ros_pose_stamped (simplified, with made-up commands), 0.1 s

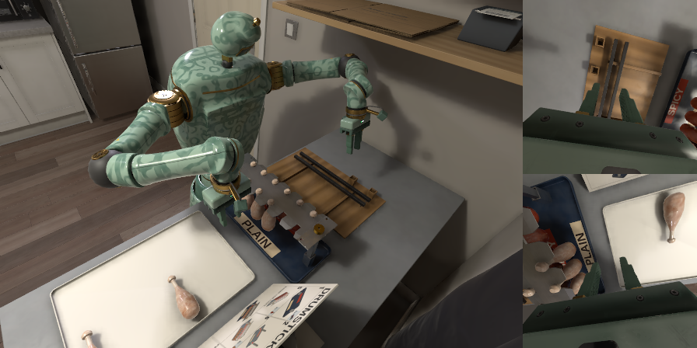R 510 -294 190, 4 4 -100, -1 -100 -4, 36. L 544 231 196, 26 -1 -97, -2 -100 0, 36. Base. Camera 865 -545 754, -52 52 -68, 66 75 6
right_pose: {position: {x: 0.5095, y: -0.2941, z: 0.1902}, orientation: {x: -1.000, y: 0.007, z: -0.019, w: 0.021}}
right_gripper: {position: 0.0356}
left_pose: {position: {x: 0.5442, y: 0.2309, z: 0.1960}, orientation: {x: 0.991, y: -0.010, z: 0.132, w: 0.003}}
left_gripper: {position: 0.0361}
base: {forward: 0.0000, left: 0.0000, turn_left: 0.000}

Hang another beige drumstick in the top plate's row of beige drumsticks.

right_pose: {position: {x: 0.5014, y: -0.3434, z: 0.1698}, orientation: {x: -1.000, y: 0.007, z: -0.013, w: 0.017}}
left_pose: {position: {x: 0.5441, y: 0.2308, z: 0.1962}, orientation: {x: 0.991, y: -0.010, z: 0.132, w: 0.002}}
base: {forward: -0.0001, left: 0.0001, turn_left: 0.000}
